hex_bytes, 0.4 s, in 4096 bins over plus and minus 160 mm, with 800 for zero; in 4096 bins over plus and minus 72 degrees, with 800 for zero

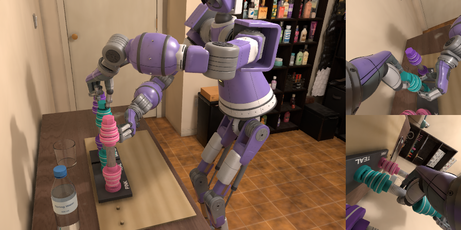R -214 519 918, -82 15 -55, 56 0 -83, 26, tips 15 25 125, 21 65 126, 4 67 125, -13 66 122. L -221 386 916, 1 100 0, 77 -1 -64, 15, tips 16 -26 124, 15 -67 126, 6 -44 63, -10 -42 56. Base. Camera 677, 1 42 91, 100 -3 0

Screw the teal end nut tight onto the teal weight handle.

800800800800800800E478008088087FE8017F88008008008008008008008058018017F4C10FEF7FB8538197FA7B281E800800800800800800800800800
